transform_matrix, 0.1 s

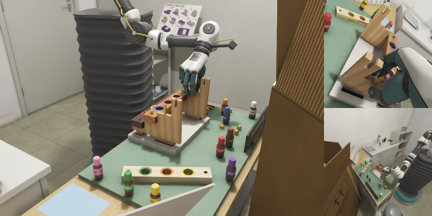R 442 -450 135, -3 -9 -100, -41 -91 10, 20, tips 15 29 125, 24 64 125, 6 64 126, -10 40 66, -22 39 60. Base. Camera 547 -1372 513, -21 88 -43, 97 23 0
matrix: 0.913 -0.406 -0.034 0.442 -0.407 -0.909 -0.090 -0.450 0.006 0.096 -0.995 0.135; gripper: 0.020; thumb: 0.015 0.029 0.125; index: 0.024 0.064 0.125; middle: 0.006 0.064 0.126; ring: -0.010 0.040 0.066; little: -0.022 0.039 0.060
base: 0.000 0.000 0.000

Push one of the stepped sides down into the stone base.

matrix: 0.914 -0.405 -0.032 0.442 -0.406 -0.909 -0.089 -0.452 0.007 0.095 -0.995 0.130; gripper: 0.012; thumb: 0.015 0.034 0.125; index: 0.024 0.060 0.125; middle: 0.006 0.059 0.126; ring: -0.010 0.040 0.067
